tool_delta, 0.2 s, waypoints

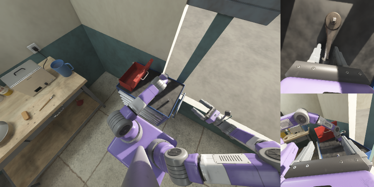R 401 622 214, -65 8 75, 76 9 65, 91. L 252 935 558, 13 98 17, 79 0 -61, 40. Camera 953, 0 90 44, 100 0 0

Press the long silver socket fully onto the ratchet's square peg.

R479508519500501500464 L503501495500519499500
